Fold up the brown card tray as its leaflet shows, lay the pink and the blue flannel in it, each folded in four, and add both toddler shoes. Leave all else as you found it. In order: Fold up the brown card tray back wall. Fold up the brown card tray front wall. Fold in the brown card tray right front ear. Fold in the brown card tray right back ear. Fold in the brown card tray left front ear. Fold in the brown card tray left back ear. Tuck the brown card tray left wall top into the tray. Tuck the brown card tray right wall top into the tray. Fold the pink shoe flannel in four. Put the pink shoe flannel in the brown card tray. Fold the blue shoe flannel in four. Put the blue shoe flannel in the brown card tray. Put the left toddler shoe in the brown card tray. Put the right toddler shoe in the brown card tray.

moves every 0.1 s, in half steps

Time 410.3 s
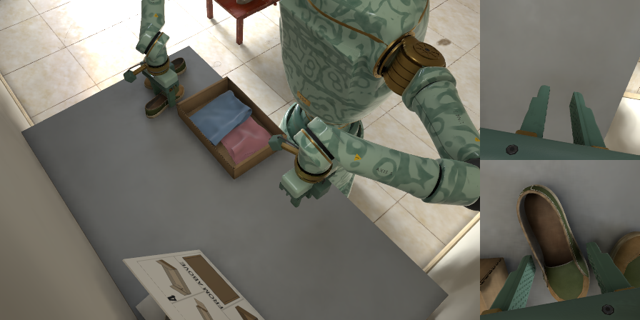C558 R447730446499600500427499568061e451650514 L538692344501600500580499561025e609645329

R502498501500500500493
R502500501500500500493
R500500500500500500493
R500500500500500500493
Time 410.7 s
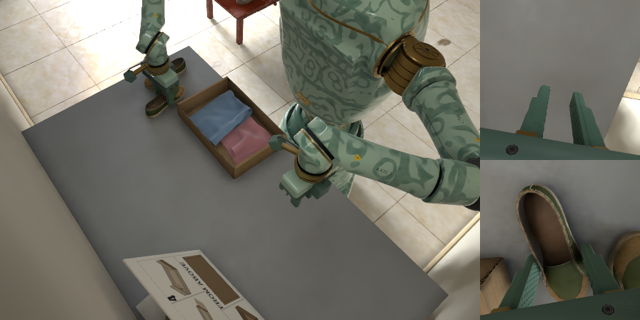C558 R447730446499600500427499568048e451650514 L538692344501600500580499561025e609645329

hold
hold
R502500501500500500493
R502500501500500500504
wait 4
R502486501
R502470501
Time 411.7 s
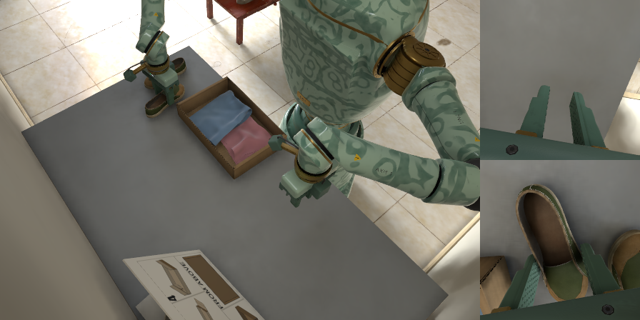C558 R447728446499600500427499568048e451650514 L538692344501600500580499561025e609645329

R504450498
R507436498
R510432497
R514436495
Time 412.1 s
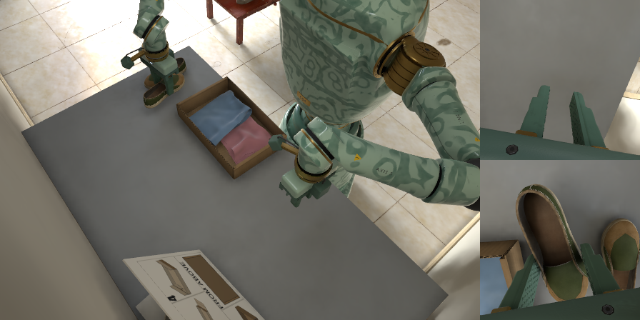C558 R449715445499600500427499568048e452644516 L538692344501600500580499561025e609645329

R529450489
R542466482500504500500
R551476476500506500500
R558482474500506497500
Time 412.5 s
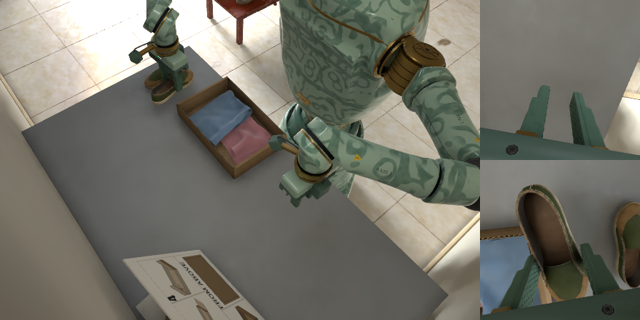C558 R457708441499600500429499570048e452640513 L538692344501600500580499561025e609645329

R559486472500504497500
R559490469500506500500
R557496465500506500500
R556500463
